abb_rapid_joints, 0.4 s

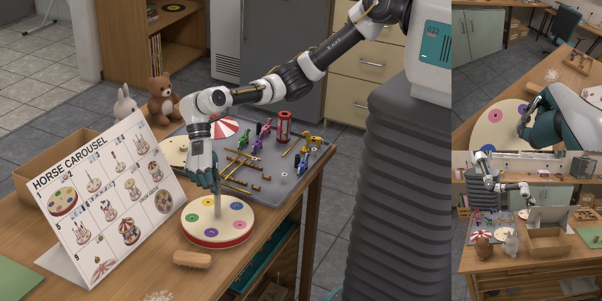R joints 20 37 80 69 -79 -27, 482 -365 929, -17 29 -94, 88 47 -1, 4, tips 14 33 124, 15 61 125, 6 44 70, -10 40 62, -21 40 56. Torso joints 455. Base. Camera 1430 497 1860, -64 -56 -54, -66 75 0
MoveAbsJ [19.6,36.8,80.3,69.3,-79.5,-26.6], vmax, fine, tool0;
g_MoveTo 3.9;
Set_thumb [14.4,33.4,124.0];
Set_index [15.5,60.9,125.2];
Set_middle [6.3,43.6,69.8];
Set_ring [-10.1,40.0,61.7];
Set_little [-20.8,39.7,55.7];
Set_torso [454.8];
Set_base [0.0,0.0,0.0];

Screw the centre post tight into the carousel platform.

MoveAbsJ [2.1,34.7,101.7,38.2,-60.7,26.4], vmax, fine, tool0;
g_MoveTo 0.0;
Set_thumb [16.8,47.9,119.5];
Set_index [17.7,46.1,120.3];
Set_middle [6.3,43.6,65.5];
Set_ring [-10.1,40.6,58.4];
Set_little [-20.9,39.9,53.4];
Set_base [0.1,0.0,0.0];
